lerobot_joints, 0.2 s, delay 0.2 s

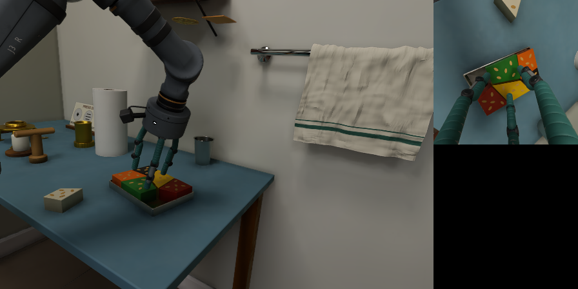R joints 23 0 25 104 4 70 -68, 546 -98 73, 4 36 -93, -21 92 34, 74. Torso joints 609. Camera 113 -524 324, 85 46 -26, 49 -87 8
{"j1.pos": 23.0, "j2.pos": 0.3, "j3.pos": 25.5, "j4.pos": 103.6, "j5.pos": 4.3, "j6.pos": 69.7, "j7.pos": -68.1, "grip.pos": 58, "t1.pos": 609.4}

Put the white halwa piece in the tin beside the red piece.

{"j1.pos": 14.9, "j2.pos": -2.7, "j3.pos": 8.7, "j4.pos": 127.4, "j5.pos": 3.1, "j6.pos": 52.1, "j7.pos": -65.8, "grip.pos": 56, "t1.pos": 609.4}
